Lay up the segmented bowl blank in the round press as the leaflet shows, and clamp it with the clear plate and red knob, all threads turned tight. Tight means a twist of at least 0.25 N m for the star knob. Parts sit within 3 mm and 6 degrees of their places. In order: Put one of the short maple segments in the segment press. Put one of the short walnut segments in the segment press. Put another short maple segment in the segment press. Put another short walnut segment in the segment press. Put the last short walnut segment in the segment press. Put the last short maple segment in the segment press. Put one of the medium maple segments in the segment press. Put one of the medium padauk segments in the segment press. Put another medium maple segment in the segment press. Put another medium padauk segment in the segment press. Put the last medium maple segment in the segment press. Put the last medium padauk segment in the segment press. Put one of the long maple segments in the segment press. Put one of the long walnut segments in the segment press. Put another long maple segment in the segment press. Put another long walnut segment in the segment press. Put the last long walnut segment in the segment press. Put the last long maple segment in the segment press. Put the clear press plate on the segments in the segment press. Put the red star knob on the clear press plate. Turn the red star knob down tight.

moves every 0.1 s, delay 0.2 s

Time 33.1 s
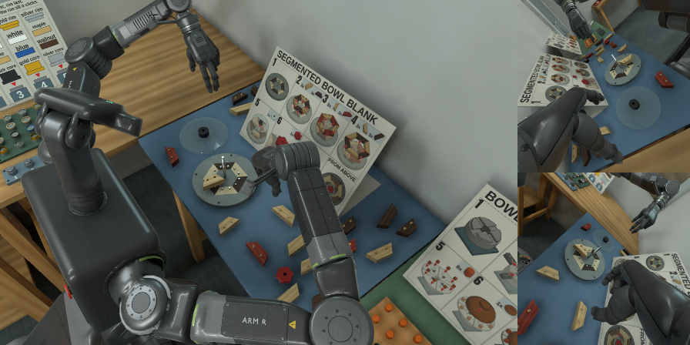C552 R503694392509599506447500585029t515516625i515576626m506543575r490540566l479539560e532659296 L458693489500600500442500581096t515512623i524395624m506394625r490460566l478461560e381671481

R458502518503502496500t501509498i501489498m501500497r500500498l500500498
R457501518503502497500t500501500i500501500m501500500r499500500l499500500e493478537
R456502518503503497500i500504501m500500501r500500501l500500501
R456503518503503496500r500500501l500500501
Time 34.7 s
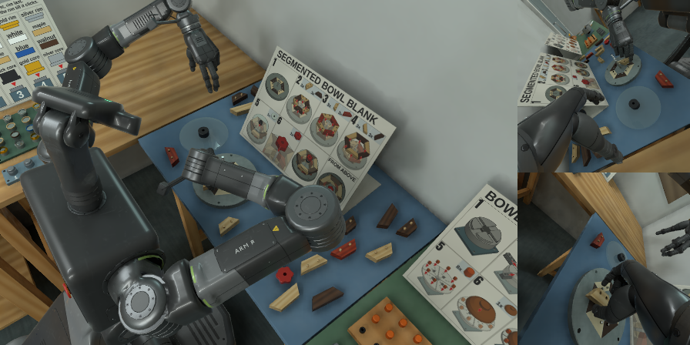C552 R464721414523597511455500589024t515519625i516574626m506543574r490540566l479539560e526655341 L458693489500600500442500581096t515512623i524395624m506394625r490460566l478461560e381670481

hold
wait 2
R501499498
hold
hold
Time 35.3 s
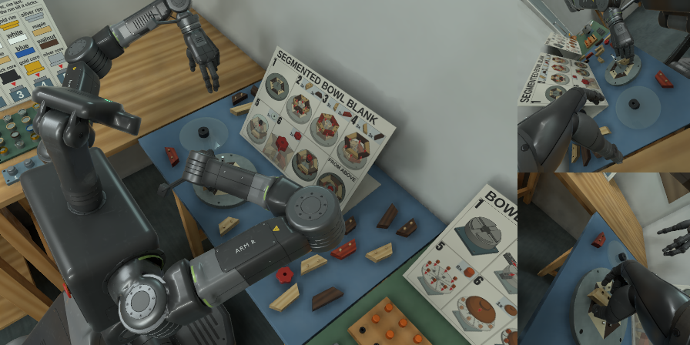C552 R464722414523597511455500589024t515519625i516574626m506543574r490540566l479539560e526655341 L457693489500600499442500581096t515512623i524395624m506394625r490460566l478461560e381670481

R500499499
hold
Rt500505500i499497500
R499500499t500507500i499494500
hold
R499500499t500506500i500493500
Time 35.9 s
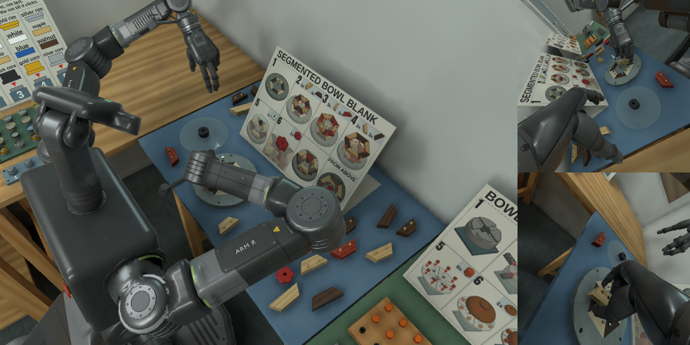C552 R464722414523597511455500589021t515522625i515573626m506543574r490540566l479539560e526655341 L458693489500600499442500581096t515512623i524395624m506394625r490460566l478461560e381670481

Rt500505500i500493500
Rt500505500i500493500
R500499499t500503499i500495499
Rt501512496i502487496m500500498r500500498l500500498
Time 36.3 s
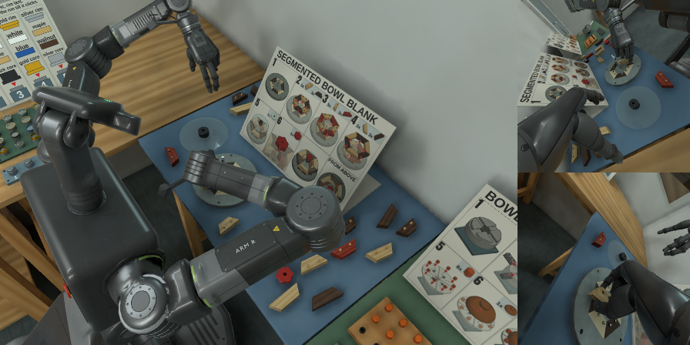C552 R464723414523597511455500589012t515528625i515566626m506543574r490540566l479539560e526656341 L458693489500600499442500581096t515512623i524395624m506394625r490460566l478461560e381670481

Rt502521493i504479492m500500497r500500497l501500497
Rt502524492i504478492m500500497r500500497
Rt502524492i503478492m500500497r500500497l501501497
Ri503478492m500500497r500500497
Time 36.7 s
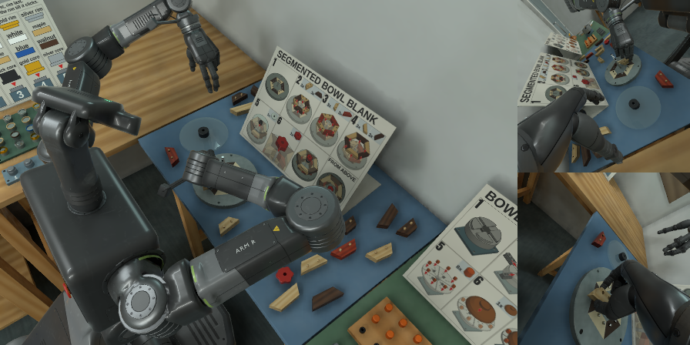C552 R464723414523597511455500589010t515529624i515564626m506544572r490540565l479539558e526656341 L458693489500600499442500581096t515512623i524395624m506394625r490460566l478461560e381670481

Rt503524492m500500497r500500497l500500498
R500498499m500500497r500500497l500500498 L500498498t500497501i500506501m500503500
R499492498e498492499 L500496495501501498500t500492501i500511501m500508500
R498484498m500500497r500501497l500501498 L501493491502502495500t500488501i500514500m500512500
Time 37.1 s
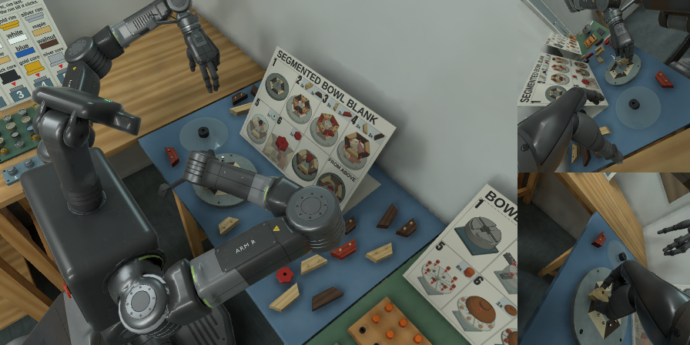C552 R464723414523597511455500589010t515529624i515564625m506544568r490540561l479540555e526656341 L458693489500600499442500581096t515512623i524395624m506394625r490460566l478461560e381670481

R496474498 L501490486502503491500t500489500i500512500m500512500
R495466497m500500497l500501498 L502489483502504489500t500489500i500512500m500512500
R494459497 L503487480502505486500t500488500i500513500m500512500
R493455497m500501498r500501499l500501499e491471491 L504486478503506485500t500486500i500510500m500512500
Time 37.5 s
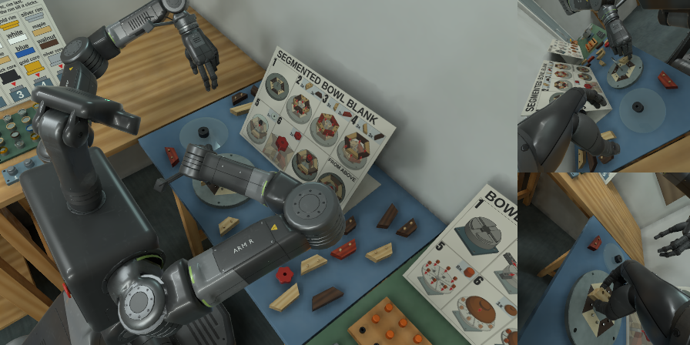C552 R463715414523597512455500589010t515529624i515564625m506544565r490541558l479541552e525651340 L458691485509600502444503583074t515499624i524412625m506408625r490460566l478461560e378670481

R495454496500500502500 L504485477503506485500t500489500i500505500m500510500
R498454496500502505500 L504486477503506484500t500497500i500502500m500505500
R505459496499503510500r499501499 L505487477502506484500t500497500m500503500
R511464497499505514500 L506486478503506485500t500496500i500504500m500503500l501500499
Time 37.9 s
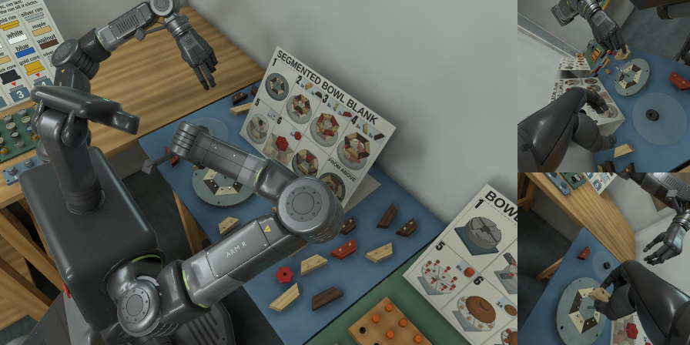C552 R461697413521597512455499590010t515529624i515564625m506545563r490542557l478542551e522640336 L461685477530595505453510588047t515484624i524423625m506422625r490460566l478461560e372672480

R514472498500505516500 L506486478503506485500t500499500i500501500m501501500l501500500
R514477499500505516500e510511482 L505486478503506484500t500499500i500499500
R514481499499505516500 L504487478502506484500t500501500m500499500
R514481498499506515500 L504487478502506485500
